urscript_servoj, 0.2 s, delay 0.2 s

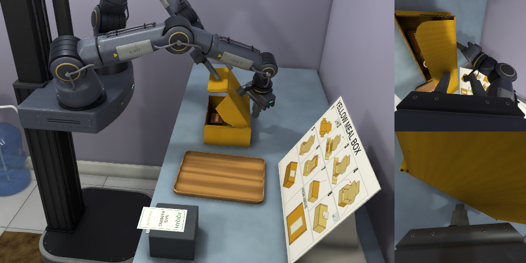R joints -16 83 -14 34 10 68 -31, 652 9 869, -6 26 -96, -65 72 23, 0. L joints -53 40 -35 115 -24 -6 -52, 525 -2 1033, 65 -28 -71, 72 -8 69, 47. Torso joints 578. Base. Camera 578 -1299 1593, -9 84 -53, 99 12 2
servoj([-0.2753, 1.4479, -0.2357, 0.5853, 0.1749, 1.1951, -0.5411]) # right
rq_move(255) # right
servoj([-0.9322, 0.6949, -0.6121, 1.9999, -0.4135, -0.1099, -0.9102]) # left
rq_move(147) # left
set_torso([0.578])
set_base([0.000, 0.000, 0.0000])

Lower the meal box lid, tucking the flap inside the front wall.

servoj([-0.2779, 1.4365, -0.2356, 0.6076, 0.1748, 1.1840, -0.5425]) # right
servoj([-0.9658, 0.8117, -0.6588, 2.0752, -0.3606, -0.2784, -0.9014]) # left
rq_move(146) # left
